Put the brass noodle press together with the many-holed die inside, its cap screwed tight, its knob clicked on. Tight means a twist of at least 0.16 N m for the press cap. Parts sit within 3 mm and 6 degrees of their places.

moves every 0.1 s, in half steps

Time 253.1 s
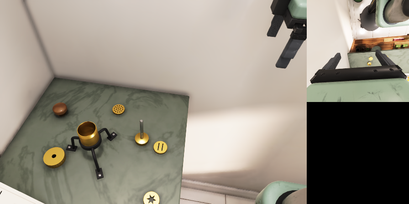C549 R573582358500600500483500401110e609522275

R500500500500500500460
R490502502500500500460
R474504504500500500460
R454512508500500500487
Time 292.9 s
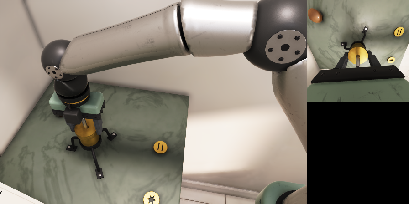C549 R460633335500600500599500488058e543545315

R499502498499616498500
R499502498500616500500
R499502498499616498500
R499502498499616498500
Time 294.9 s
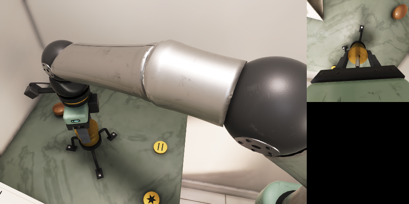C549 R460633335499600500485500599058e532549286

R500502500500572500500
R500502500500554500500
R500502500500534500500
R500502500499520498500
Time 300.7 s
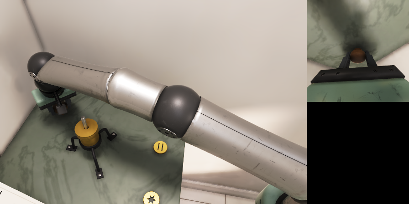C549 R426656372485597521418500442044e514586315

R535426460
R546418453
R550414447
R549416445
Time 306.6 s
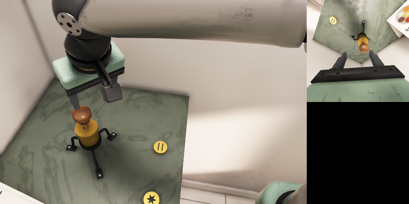C549 R472596331485597521418500442070e564528285

R513496495
R504498498
hold
hold
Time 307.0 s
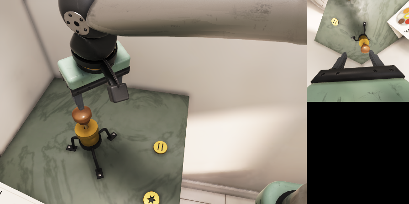C549 R474596331485597521418500442070e566527285

hold
hold
hold
hold
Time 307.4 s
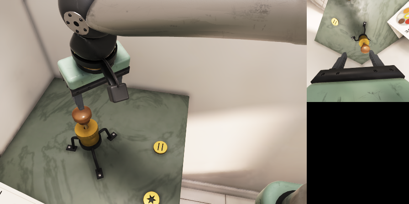C549 R474596331485597521418500442070e566527285

hold
hold
hold
hold
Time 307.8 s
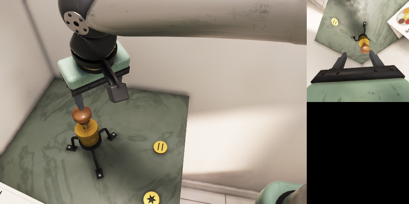C549 R474596331485597521418500442070e566527285

done
